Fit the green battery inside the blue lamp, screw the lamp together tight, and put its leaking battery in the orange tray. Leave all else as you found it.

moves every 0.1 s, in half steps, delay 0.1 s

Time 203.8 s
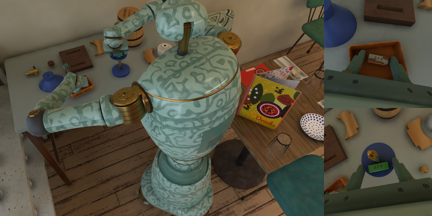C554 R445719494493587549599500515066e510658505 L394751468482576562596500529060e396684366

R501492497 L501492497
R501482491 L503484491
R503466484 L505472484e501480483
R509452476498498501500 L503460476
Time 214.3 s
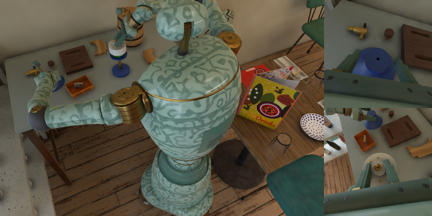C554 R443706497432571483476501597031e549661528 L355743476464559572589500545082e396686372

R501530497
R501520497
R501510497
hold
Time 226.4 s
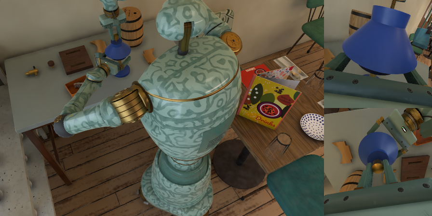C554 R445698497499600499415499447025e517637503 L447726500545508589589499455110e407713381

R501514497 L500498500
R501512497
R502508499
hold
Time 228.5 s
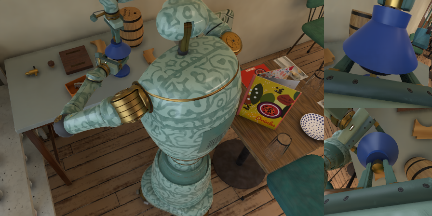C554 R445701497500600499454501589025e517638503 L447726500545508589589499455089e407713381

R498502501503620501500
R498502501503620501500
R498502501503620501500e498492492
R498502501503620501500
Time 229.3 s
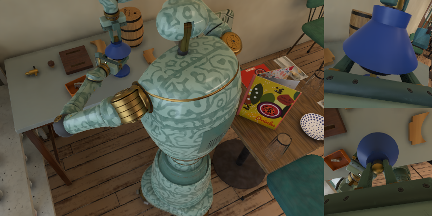C554 R445701497500600498594501533025e517636502 L447726501545508589589499455089e407713381

R501500504502620499500
R501500504502620499500
R501500504502622499500
R501500504502622499500e498488488
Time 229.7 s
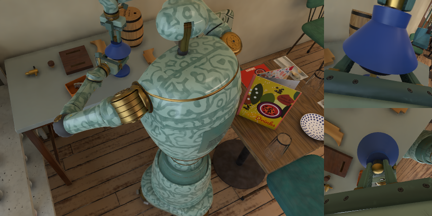C554 R445701497499600498587500450025e517635501 L447726501545508589589499455089e407713382

R503500503500618500500
R503500501502600499500
R503500501502580499500
R503500501500548500500
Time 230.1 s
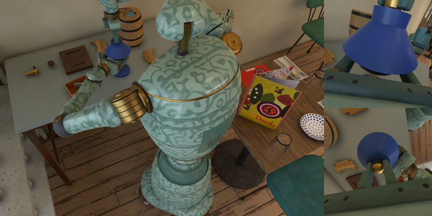C554 R445701497499600499524499403025e517633499 L447726501545508589589499455089e407713382

hold
hold
hold
R503500501502500499511
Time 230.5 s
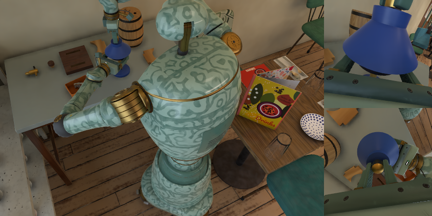C554 R445701497499600499504499400025e517633499 L447726501545508589589499455089e407713381

hold
R503500501500500500500
hold
R501498497500486500500
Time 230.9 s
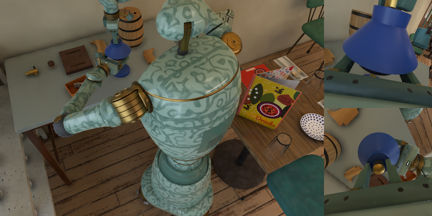C554 R445701498499600499504499400036e517633499 L447726500545508589589499455089e407713381

R501498497500458500500
R501498497500426500500
R502500499500400500500
R501500497500386500500
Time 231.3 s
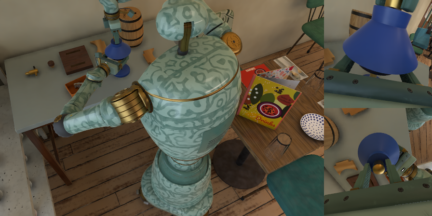C554 R445701497499600499540499408036e517633500 L447726500545508589589499455089e407713381

R499500498500382500500
R499498498502382499500
R502498499502380499500
R502498499499380498500
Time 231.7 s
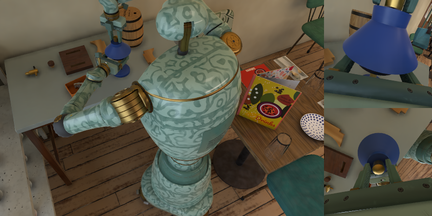C554 R445701497499600499595500470036e517635501 L447726500545508589589499455089e407713381

R502498499499382498500
R501500497500380500500
R501500497500380500500
R499498498500382500500
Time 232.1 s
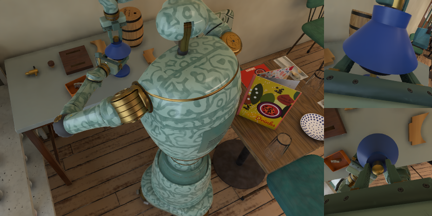C554 R445702497500600499585501552036e517636502 L447726500545508589589499455089e407713381

R499498498500380500500
R502498499500380500500
R502500499500382500500
R502500499500380500500
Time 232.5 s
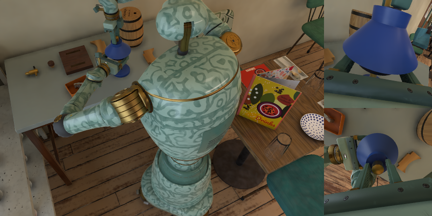C554 R445701498500600499517501599036e517637503 L447726500545508589589499455089e407713381

R501498497500380500500
R501498497500380500500
R500498500500382500500
R500498500500382500500
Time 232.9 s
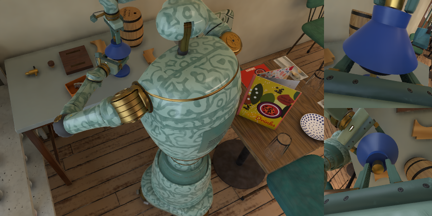C554 R445702497499600500436500577036e517638503 L447726500545508589589499455089e407713381

R500498500500380500500
R501500497499380498500
R501500497499380498500
R501498497500390500500
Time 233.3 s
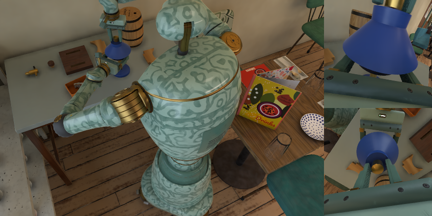C554 R445701498499600499401499512036e517639504 L447726500545508589589499455089e407713381

R502498499500410500500
R502498499500440500500
R500500500500472500500
R501500497500492500500
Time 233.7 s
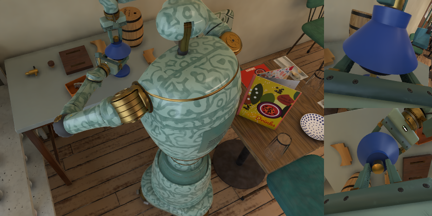C554 R445701497499600499415499448036e517639504 L447726500545508589589499455089e407713381

hold
R502498499
R500498500500500500464
hold
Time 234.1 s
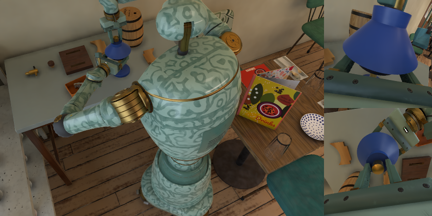C554 R445701498499600499415499447036e517639504 L447726500545508589589499455089e407713381

hold
hold
R501498497500516500500
R501498497500544500500
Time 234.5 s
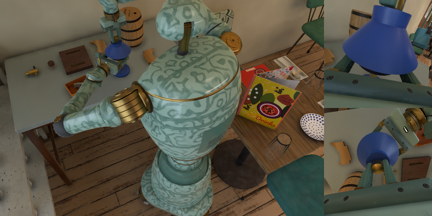C554 R445701498499600499415499447025e517639504 L447726500545508589589499455089e407713381

R501498497500574500500
R501498497500598500500
R501498497500614500500e498492494
R501498497501620502500
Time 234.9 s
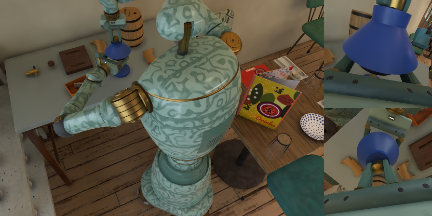C554 R445701498499600499400499491025e517639504 L447726500545508589589499455089e407713381

R499498498501620502500
R500498500500618500500
R500498500500618500500
R500498500503620501500
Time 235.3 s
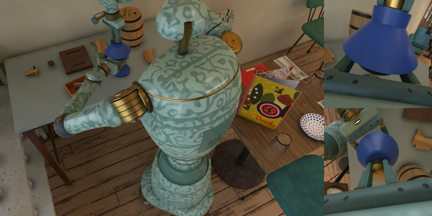C554 R445701497500600499436501577025e517638503 L447726500545508589589499455089e407713381

R500498500503620501500
R500498500501620502500
R498498501501620502500
R498498501502620499500
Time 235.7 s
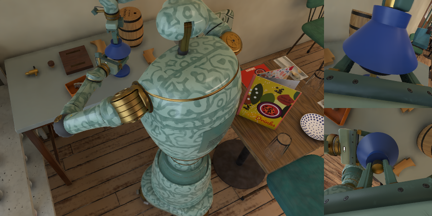C554 R445702497500600499517501599025e517638503 L447726500545508589589499455089e407713381

R498498501502618499500
R501500502503620501500e498490492
R501500502503618501500
R501500502502620499500
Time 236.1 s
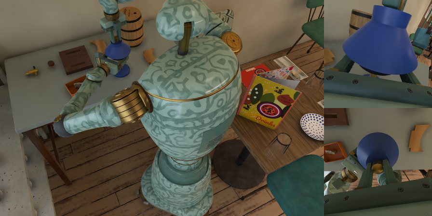C554 R445702497500600499579501561025e517637502 L447726501545508589589499455089e407713381

R499498503500620500500
R501498504500618500500
R501498502502618499500
R501498502502620499500
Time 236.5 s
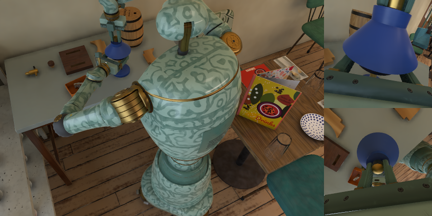C554 R445702497500600498595500470025e517636501 L447726501545508589589499455089e407712382

R501498502500620500500
R503498503501620502500
R503498503500610500500
R503498501500590500500
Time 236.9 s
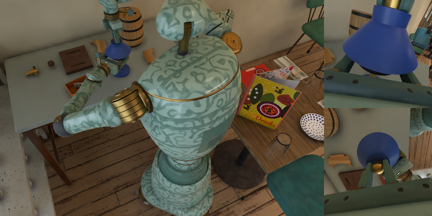C554 R445702497499600499540499408025e517634500 L447726500545508589589500455089e407713381

R501498502502562499500
R503498501502530499500
hold
hold
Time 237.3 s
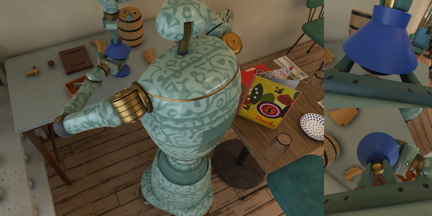C554 R445702497499600499503499400025e516634500 L447726500545508589589499455089e407713381

hold
R503498501500498500511
hold
hold
hold
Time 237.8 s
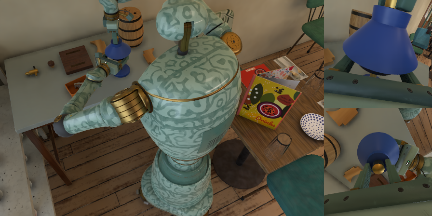C554 R445702497499600498503498400036e517634500 L447726500545508589589499455089e407713381

R501500497502484499500
R501500497502458499500
R501498497500426500500
R500498500500400500500
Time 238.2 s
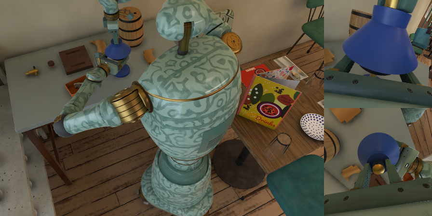C554 R445702497500600499517499401036e517634500 L447726500545508589589499455089e407713381

R500498500500388500500
R502498499500382500500
R502500499500380500500
R502500499500380500500
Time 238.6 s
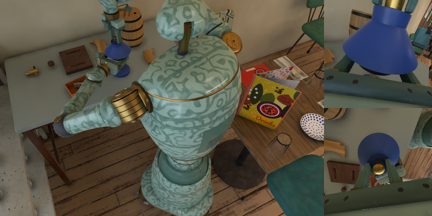C554 R445702497499600499580500441036e517635501 L447726500545508589589499455089e407713381

R501498497500380500500
R501498497500380500500
R501500497500380500500
R500498500500382500500
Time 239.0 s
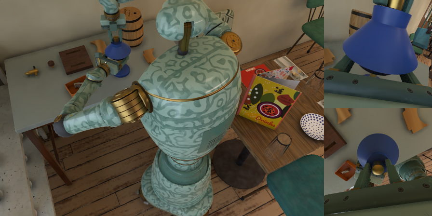C554 R445702497499600499597501523036e517637502 L447726500545508589589499455089e407713381

R500498500502382499500
R501498497502382499500
R501500497500380500500
R502500499500382500500
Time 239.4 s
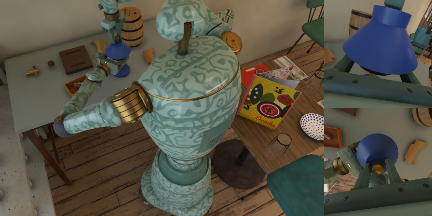C554 R445702497500600500546500589036e517638503 L447726500545508589589499455089e407713381

R500498500500380500500
R499498498500380500500
R499498498500382500500
R502500499500380500500
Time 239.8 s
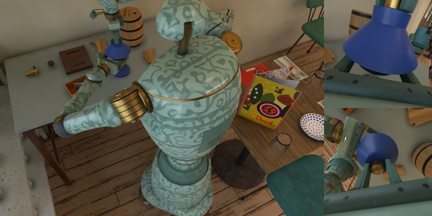C554 R445702497499600499464500593036e517638503 L447726500545508589589499455089e407713381

R502498499499380498500
R502498499499382498500
R501498497500382500500
R501500497500382500500
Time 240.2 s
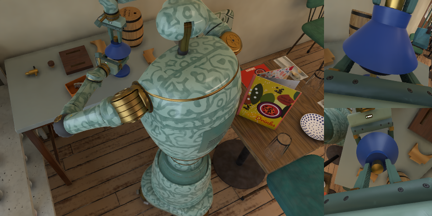C554 R445702498500600499406500533036e517639504 L447726500545508589589499455089e407713381

R500500500500392500500
R500498500500408500500
R502498499500438500500
R501498497500470500500
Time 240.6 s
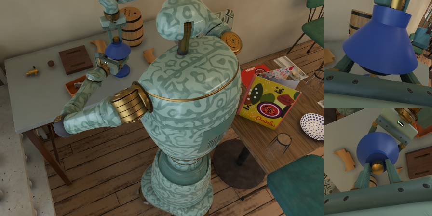C554 R445702498499600499409499458036e517640504 L447726500545508589589499455089e407713381

hold
hold
hold
hold
hold
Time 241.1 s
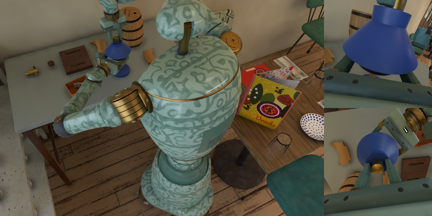C554 R445702497499600499415499447036e517640504 L447726500545508589589499455089e407713381

R502498499
hold
hold
hold
R501498497500500500464
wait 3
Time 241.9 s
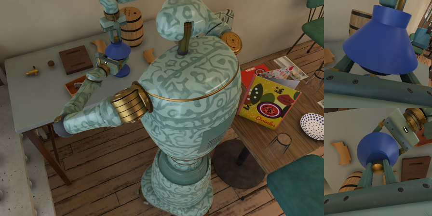C554 R445702497499600499415499447025e517639504 L447726500545508589589499455089e407713381

R502498499500516500500
R502498499500544500500
R502498499500574500500
R501498497500598500500e503492495
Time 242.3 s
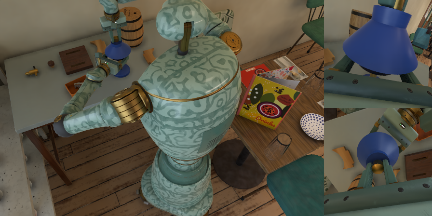C554 R445702497499600499406499465025e517639504 L447726500545508589589499455089e407713381

R501498497500614500500
R501498497500618500500
R501498497500618500500
R502500499500618500500
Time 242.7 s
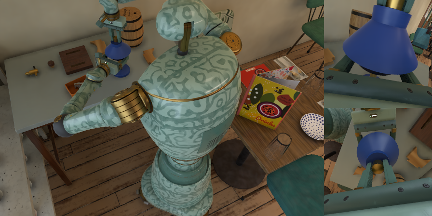C554 R445702497499600499410500543025e517638503 L447726500545508589589499455089e407713381

R499498498500620500500
R500498500500620500500
R500500500502620499500
R500500500503618501500
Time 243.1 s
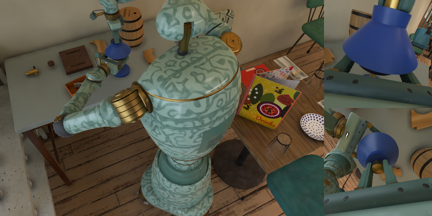C554 R445702497500600499474501597025e517638503 L447726500545508589589499455089e407713381

R500500500503620501500
R500500500500620500500
R500500500502620499500
R500500500502620499500e497490491
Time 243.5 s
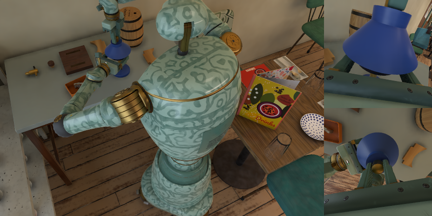C554 R445702497500600499556501583025e517638503 L447726500545508589589499455089e407713381

R501500502502618499500
R501500502502620499500
R501500502502620499500
R501500502502618499500
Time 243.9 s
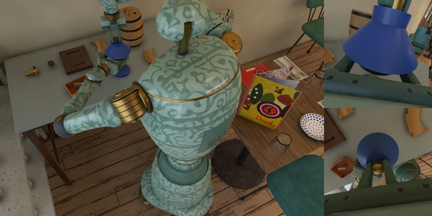C554 R445702497500600499599501512025e517636502 L447726500545508589589499455089e407713381

R501500502502620499500
R501500502502620499500
R503500501500620500500
R503500501500620500500
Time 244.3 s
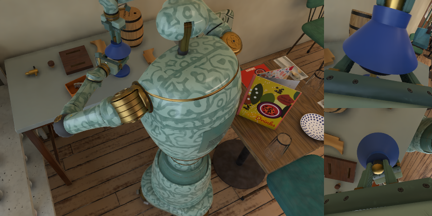C554 R445702497499600499574500433025e517635501 L447726500545508589589499455089e407713381

R503498501500610500500
R503498501502592499500
R503498501502562499500
R503498501500530500500
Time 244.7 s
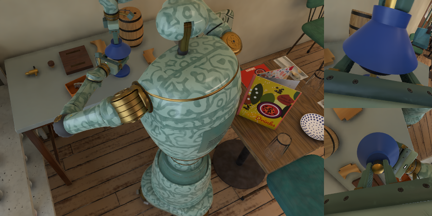C554 R445702497499600499511499401025e517634500 L447726500545508589589499455089e407713381

hold
hold
R503498501502500499511
hold
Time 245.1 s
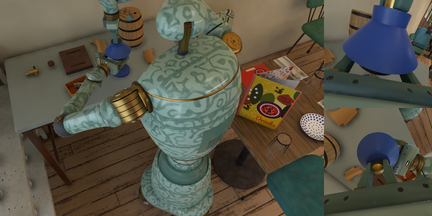C554 R445702497499600499503499400025e517634500 L447726500545508589589499455089e407713381

hold
R501500497
R501500497500494500500
R501500497500470500500
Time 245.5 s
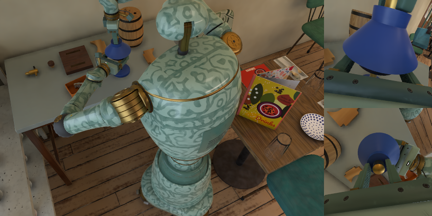C554 R445702497500600499503499400036e517634500 L447726500545508589589499455089e407713381

R502498499500442500500
R502498499500412500500
R501498497500392500500
R499500498500384500500
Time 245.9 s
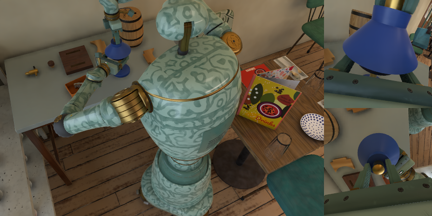C554 R445702497499600499541500409036e517634501 L447726500545508589589499455089e407713381

R499500498499380498500
R502500499499380498500
R502498499500380500500
R502498499500382500500
